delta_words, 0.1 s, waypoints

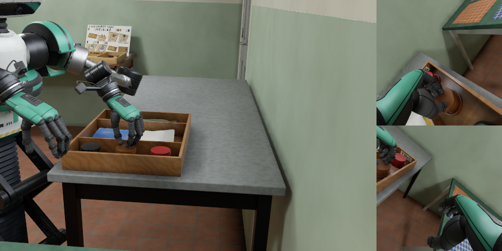R -316 335 810, 1 100 0, 100 -1 -10, 63, tips 15 8 125, 21 86 126, 3 86 125, -12 86 122, -27 88 109. L -175 411 1061, 0 100 -1, -90 0 44, 15, tips 15 -30 124, 21 -59 125, 4 -61 125, -13 -59 121, -27 -61 109. Base. Camera 1325, 1 32 95, 100 -3 0

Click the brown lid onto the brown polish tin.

R down 1 away 1 ccw 1 open 1t500499500i500500500m500501500r500500500l500500500 L tipaway 0 close 13t500494500i500508500m500507500r500508500l500508500 B500500500
